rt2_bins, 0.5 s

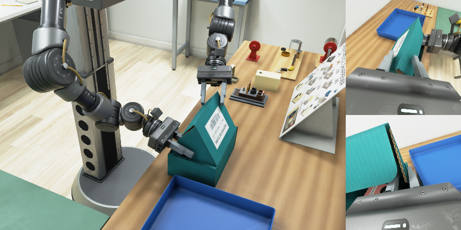R 567 -363 120, 97 1 -26, 0 -100 -3, 24. L 559 -199 199, 29 -80 -52, -96 -27 -13, 50. Base. Camera 844 -1041 752, -37 73 -57, 89 46 2

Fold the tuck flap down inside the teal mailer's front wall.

0 106 128 134 128 128 128 199 128 128 128 128 128 128 138 128 128 128
